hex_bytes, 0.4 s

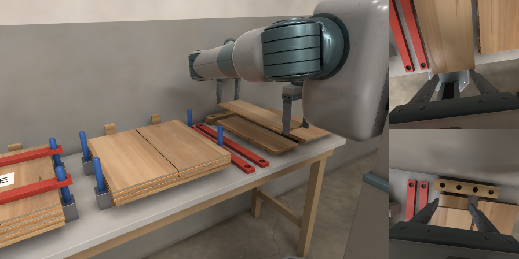R 157 395 1295, -2 100 4, 86 0 51, 95. L 372 398 930, 2 100 -4, 86 0 51, 96. Base. Camera 524, -1 39 92, 100 2 0

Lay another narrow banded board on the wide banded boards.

8B07B05D18048089E54118FA4895C78078029DA3F4800800800
